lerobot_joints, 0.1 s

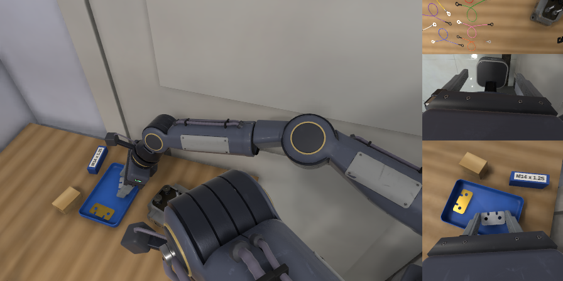R joints 14 82 36 26 -42 47 -27, 803 -210 820, 50 24 -83, 44 -90 0, 54. L joints -36 31 -5 84 -15 77 37, 445 23 1066, 0 0 -100, 0 -100 0, 110. Torso joints 502. Camera 410 126 1512, 25 -61 -75, -93 -38 -1
{"right_j1.pos": 14.2, "right_j2.pos": 81.7, "right_j3.pos": 35.9, "right_j4.pos": 26.4, "right_j5.pos": -41.8, "right_j6.pos": 46.8, "right_j7.pos": -27.5, "right_grip.pos": 49, "left_j1.pos": -36.4, "left_j2.pos": 30.7, "left_j3.pos": -4.8, "left_j4.pos": 83.8, "left_j5.pos": -14.9, "left_j6.pos": 76.9, "left_j7.pos": 36.8, "left_grip.pos": 100, "t1.pos": 501.8}

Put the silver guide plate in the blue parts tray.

{"right_j1.pos": 14.2, "right_j2.pos": 81.6, "right_j3.pos": 35.9, "right_j4.pos": 26.4, "right_j5.pos": -41.8, "right_j6.pos": 46.8, "right_j7.pos": -27.4, "right_grip.pos": 63, "left_j1.pos": -36.4, "left_j2.pos": 30.7, "left_j3.pos": -4.8, "left_j4.pos": 83.8, "left_j5.pos": -14.9, "left_j6.pos": 76.9, "left_j7.pos": 36.8, "left_grip.pos": 100, "t1.pos": 501.8}
